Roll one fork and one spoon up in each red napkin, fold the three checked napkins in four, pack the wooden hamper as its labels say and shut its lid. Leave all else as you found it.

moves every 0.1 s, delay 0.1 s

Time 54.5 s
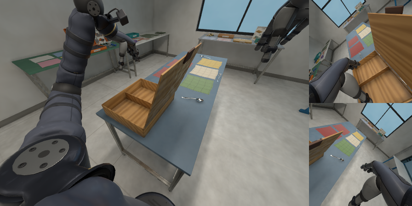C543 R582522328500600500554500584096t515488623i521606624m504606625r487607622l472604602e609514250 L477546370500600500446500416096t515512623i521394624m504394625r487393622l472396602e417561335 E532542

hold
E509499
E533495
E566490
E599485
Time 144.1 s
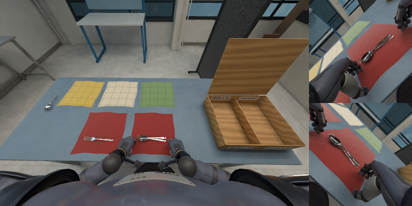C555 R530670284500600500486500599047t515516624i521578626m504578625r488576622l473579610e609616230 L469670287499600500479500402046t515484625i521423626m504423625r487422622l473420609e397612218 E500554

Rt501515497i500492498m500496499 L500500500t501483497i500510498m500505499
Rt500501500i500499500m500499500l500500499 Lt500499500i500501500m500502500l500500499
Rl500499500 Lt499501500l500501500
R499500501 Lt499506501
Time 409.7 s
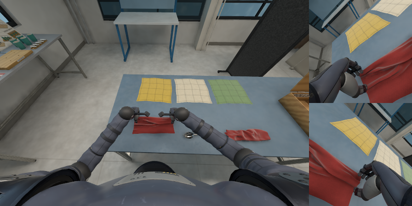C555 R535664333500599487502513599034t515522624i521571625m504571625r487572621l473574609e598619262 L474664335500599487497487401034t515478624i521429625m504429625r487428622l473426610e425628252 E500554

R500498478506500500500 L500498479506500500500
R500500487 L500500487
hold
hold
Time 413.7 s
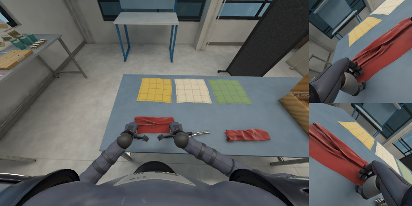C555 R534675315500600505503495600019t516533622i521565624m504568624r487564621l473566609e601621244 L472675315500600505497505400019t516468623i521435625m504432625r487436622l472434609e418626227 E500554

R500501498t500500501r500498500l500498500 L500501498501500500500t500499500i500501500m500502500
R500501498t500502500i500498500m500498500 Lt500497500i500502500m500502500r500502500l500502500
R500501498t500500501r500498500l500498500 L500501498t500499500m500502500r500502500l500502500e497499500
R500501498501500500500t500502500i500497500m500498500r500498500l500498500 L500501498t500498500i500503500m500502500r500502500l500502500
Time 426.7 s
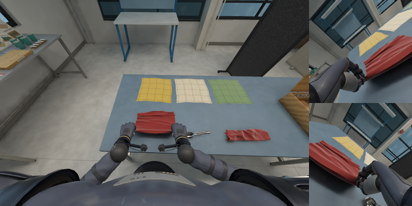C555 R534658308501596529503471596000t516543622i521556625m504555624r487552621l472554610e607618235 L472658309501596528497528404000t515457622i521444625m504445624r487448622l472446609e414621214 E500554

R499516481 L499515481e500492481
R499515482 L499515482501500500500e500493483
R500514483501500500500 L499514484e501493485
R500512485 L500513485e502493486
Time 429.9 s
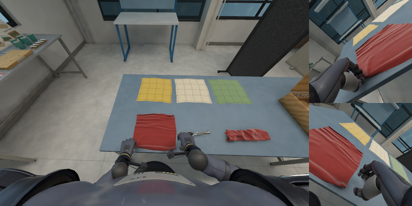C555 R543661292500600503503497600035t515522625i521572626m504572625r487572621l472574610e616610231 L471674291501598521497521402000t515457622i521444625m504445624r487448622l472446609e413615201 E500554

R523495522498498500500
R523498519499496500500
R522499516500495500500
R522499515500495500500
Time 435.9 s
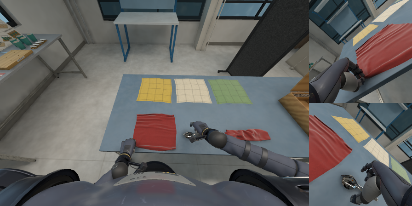C555 R568664309500600500491500600050t515503624i515591625m506544574r490540566l479539560e632590238 L471673291501598521497521402000t515457622i521444625m504445624r487448622l472446609e413615201 E500554

R511512503t501511486
R511512503t500510485i501491492
R510511503t501510490i501493497
R508510502t501510496i501491498
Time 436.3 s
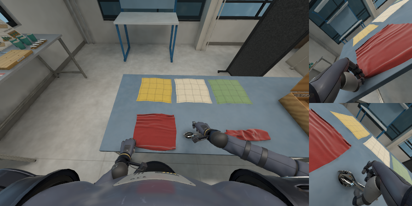C555 R573669310500600500490500600031t516515611i516578609m506544574r490540566l479539560e633589238 L471673291501598521497521402000t515457622i521444625m504445624r487448622l472446609e413615201 E500554

R507508502t500502499i500499499
Rt500503499i501497499m500500497r500500497l500500497
Ri500498500m500500501r499500500l500499500
Rm500500501r500500501l500500501
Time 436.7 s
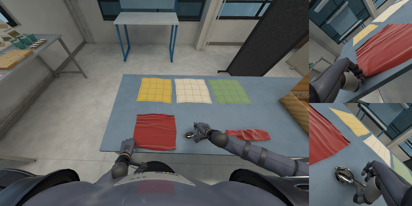C555 R576672311500600500490500600021t516521607i517571607m506544573r490540565l479539559e633589238 L471673291501598521497521402000t515457622i521444625m504445624r487448622l472446609e413615201 E500554

R500500500t500499500
Rt500502499i500497499m500500499r500501499l501500499
Rt500499500i500499500m501500500r500501500l501500500
R499500500t500503499i500497499m500500499r500500499l500500499
R496499500t500500501i500500501m500500501r500500501l500500501
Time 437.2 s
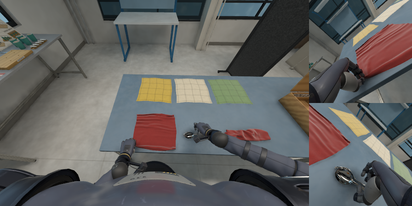C555 R576672311500600500490500600017t517524606i517568607m506543574r490541565l479539559e633589238 L471673291501598521497521402000t515457622i521444625m504445624r487448622l472446609e413615201 E500554

R492499501t500503500i500498500m500500499r500500499l500500499
R490499501t501500501i500502501m500500501r500500501l500500501
R488499501e496506504
R487499502
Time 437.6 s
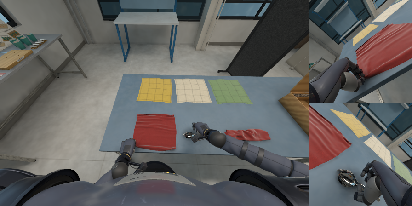C555 R573672311500600500490500600015t517525606i517568608m506543574r490540566l479539559e631591238 L471673291501598521497521402000t515457622i521444625m504445624r487448622l472446609e413615201 E500554

R487500503
R487501502
R488502503
R490504504
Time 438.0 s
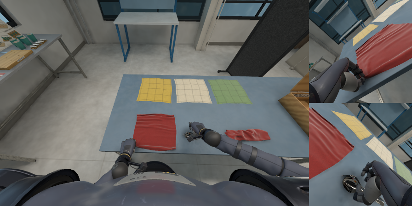C555 R568672312500600500490500600016t518525607i517569608m506543574r490540566l478539560e629595240 L471674291501598521497521402000t515457622i521444625m504445624r487448622l472446609e413615201 E500554

R491506504
R492507504
R494507504
R497504504
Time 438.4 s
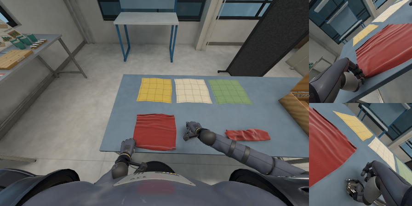C555 R563675314500600500490500600016t518525607i517569608m506543574r490540566l478539560e625600241 L471674291501598521497521402000t515457622i521444625m504445624r487448622l472446609e413615201 E500554

R499501504
R500500505
R500500505
R500500505
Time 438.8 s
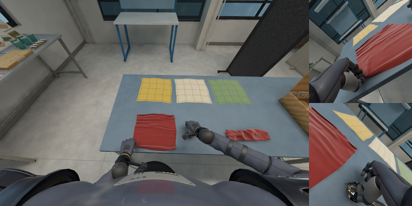C555 R563676316500600500490500600016t518525607i517569608m506543574r490540566l478539560e624601242 L471674291501598521497521402000t515457622i521444625m504445624r487448622l472446609e413615201 E500554

R499500505
R499500505
R500500505
R500500505
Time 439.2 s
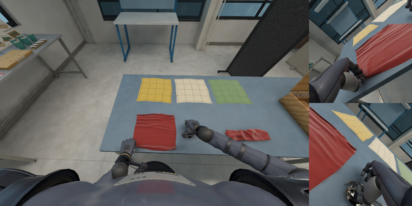C555 R563676318500600500490500600016t518525607i517569608m506543574r490540566l478539560e623602243 L471674291501598521497521402000t515457622i521444625m504445624r487448622l472446609e413615201 E500554

R500500505
R500500504
R500500504
R499500505
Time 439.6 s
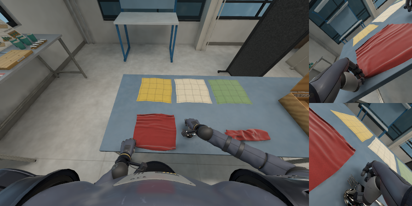C555 R563676320500600500490500600016t518525607i517569608m506543574r490540566l478539560e623602245 L471674291501598521497521402000t515457622i521444625m504445624r487448622l472446609e413615201 E500554

R500499505
R502495501
R504491496
R506491493
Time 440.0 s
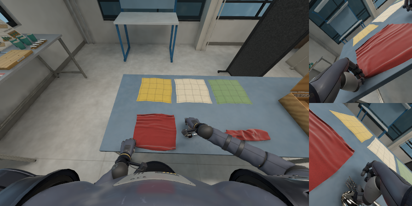C555 R563675322500600500490500600016t518525607i517569608m506543574r490540566l478539560e623602245 L471674291501598521497521402000t515457622i521444625m504445624r487448622l472446609e413615201 E500554

R508493492t500501500i500499500
R510496490
R511499489
R511500488
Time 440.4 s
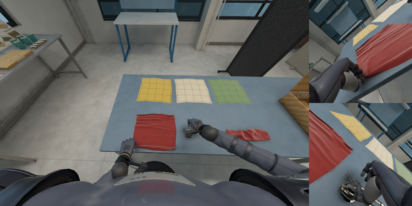C555 R567672317500600500490500600015t518526607i517568608m506543574r490540566l478539560e627598243 L471674291501598521497521402000t515457622i521444625m504445624r487448622l472446609e413615201 E500554

R512500486
R513500486t499502499i500497499m500500499r500500499l500500499
R512500487t500502500i500498500m500501500
R511500489t500502499i500498499m500500499
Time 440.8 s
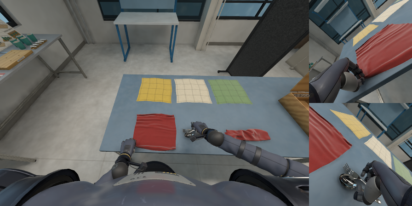C555 R572672312500600500490500600013t517527606i517566608m506543574r490540566l478539560e630593239 L471674291501598521497521402000t515457622i521444625m504445624r487448622l472446609e413615201 E500554

R509500491t500501500i500499500m500500501
R504500494i500498499m500499500
Ri500500501m500500501r500500501
R500500500i500501500
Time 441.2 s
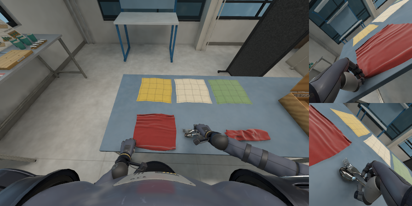C555 R575672308500600500490500600011t517528606i518565607m506543574r490540565l478539559e633589237 L471674291501598521497521402000t515457622i521444625m504445624r487448622l472446609e413615201 E500554

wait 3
R500501501t500501500i500499500m500500499
R500503502t500503499i500497499m500500497r500500497l501500498
R499505503t500501500i500499500m500500499r500500499l501500500
R499505502t500503499i500498499m500500499r500500499l501500500
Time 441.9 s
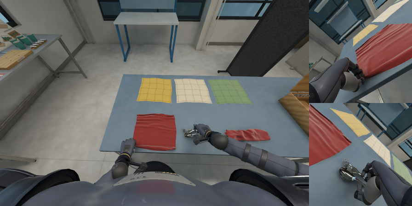C555 R575673309500600500490500600010t517529606i518565607m506544573r490540566l479539559e632589237 L471674291501598521497521402000t515457622i521444625m504445624r487448622l472446609e413615201 E500554

R500506501t500499500i500500501m500500502r500500501l500500501
R500506500t500502499i500497499m500500499r500500499l500500499
R500507500t500499501i500501501m500500501r500500501l500500501
R500506500t500501500i500498499r499500500l500500501e499502502
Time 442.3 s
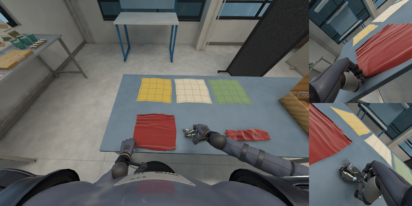C555 R575675310500600500490500600008t517531605i518564607m506543573r490540565l479539559e631591237 L471674291501598521497521402000t515457622i521444625m504445624r487448622l472446609e413615201 E500554

R500505500t500499501i500500501r500500501
R500504500
hold
R500502499
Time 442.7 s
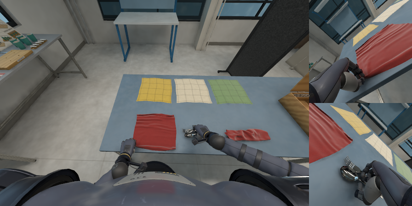C555 R575677310500600500490500600007t517531606i518563607m506543574r490540566l479539559e631592237 L471674291501598521497521402000t515457622i521444625m504445624r487448622l472446609e413615201 E500554

Ri500501501
hold
Rt500504500i500497501
R500502500t500505500i500496500
R500502501i500495500
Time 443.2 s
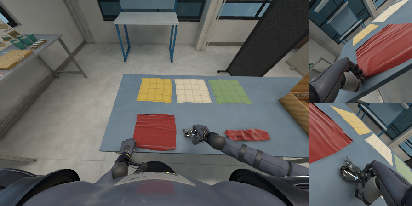C555 R575677310500600500490500600007t517531606i518562608m506543574r490540566l479539559e631592237 L471674291501598521497521402000t515457622i521444625m504445624r487448622l472446609e413615201 E500554

Ri500495500
Rt500502500i500496500
Ri500495500
Rt500502500i500495500
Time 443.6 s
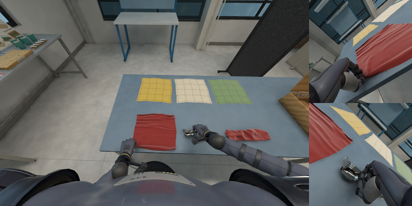C555 R575677310500600501490499600000t517536606i518557608m506543574r490540566l479539559e631592237 L471674291501598521497521402000t515457622i521444625m504445624r487448622l472446609e413615201 E500554

Rt500503500
Rt500499499i500499499
Rt501501498i501497498m500500499r500500499l500500499
R501500498t501503497i501495497m500500497r500500497l501500497
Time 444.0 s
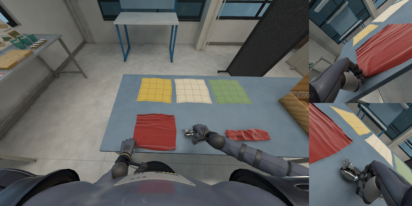C555 R575677310500600501490499600000t517536606i519556608m506543574r490540566l479539559e631592237 L471674291501598521497521402000t515457622i521444625m504445624r487448622l472446609e413615201 E500554

R501498498i501496498
R500495499i500496499m500500497r500500497l501501497
R500493500t500504499m500500497r500500497
R500492500m500500497l500500498
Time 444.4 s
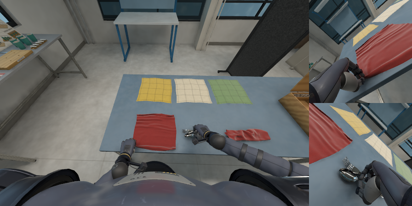C555 R575676310500600500490500600000t518537605i519554608m507543570r490540562l479540556e631591237 L471674291501598521497521402000t515457622i521444625m504445624r487448622l472446609e413615201 E500554

R500493500i501496498m500500497r500500497l500500498
R500493499m500500497l500500498
R500494499m500500497r500501497l500501498
Rm500500497l500501498
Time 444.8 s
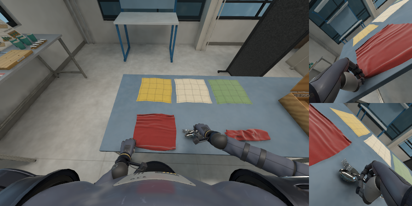C555 R575673309500600500490500600000t518538606i519553608m507544566r491540559l479540553e632589237 L471674291501598521497521402000t515457622i521444625m504445624r487448622l472446609e413615201 E500554

R500499500m500501498
Rm500501498r499501499l500501499
hold
R498499500
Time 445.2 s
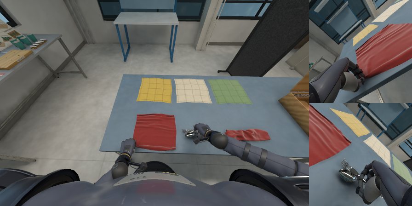C555 R575672309500600500490500600000t518538606i519553608m507544563r490541557l478541552e633589237 L471674291501598521497521402000t515457622i521444625m504445624r487448622l472446609e413615201 E500554

R493495498m500501500r500501499
R487491496
R482491496
R479493497
